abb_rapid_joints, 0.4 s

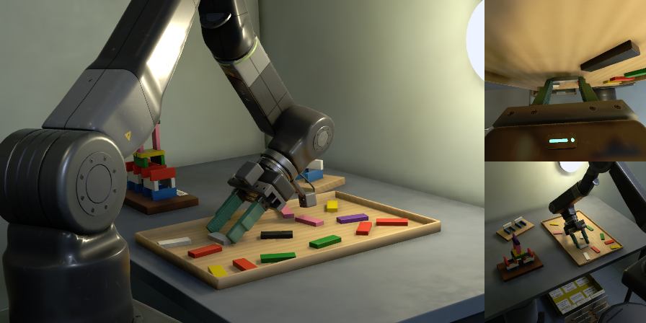R joints -21 58 77 21 94 19, 415 157 822, -78 8 -62, -10 -99 0, 51. Torso joints 415. Camera -334 -836 1194, 61 76 -20, 77 -63 -5
MoveAbsJ [-21.0,57.9,76.8,21.1,93.6,18.6], vmax, fine, tool0;
g_MoveTo 51.3;
Set_torso [414.9];

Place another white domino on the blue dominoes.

MoveAbsJ [-21.1,57.0,76.7,20.9,94.5,19.2], vmax, fine, tool0;
g_MoveTo 46.0;
